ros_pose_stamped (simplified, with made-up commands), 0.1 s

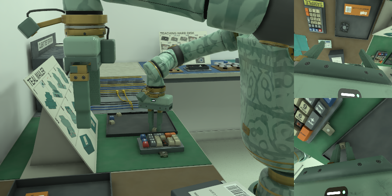R 433 -128 19, 1 1 -100, 91 -41 1, 18. L 575 385 257, 0 0 -100, 0 -100 0, 110. Base. Camera 495 866 408, -3 -96 -27, -100 3 0
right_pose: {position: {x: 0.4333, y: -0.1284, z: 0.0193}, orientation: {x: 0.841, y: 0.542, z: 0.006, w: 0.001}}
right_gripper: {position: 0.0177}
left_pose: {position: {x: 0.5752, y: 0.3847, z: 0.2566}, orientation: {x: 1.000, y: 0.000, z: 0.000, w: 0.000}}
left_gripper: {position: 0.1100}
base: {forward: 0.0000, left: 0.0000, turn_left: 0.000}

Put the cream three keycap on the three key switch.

right_pose: {position: {x: 0.4308, y: -0.1230, z: 0.0368}, orientation: {x: 0.848, y: 0.530, z: 0.006, w: 0.001}}
right_gripper: {position: 0.0130}
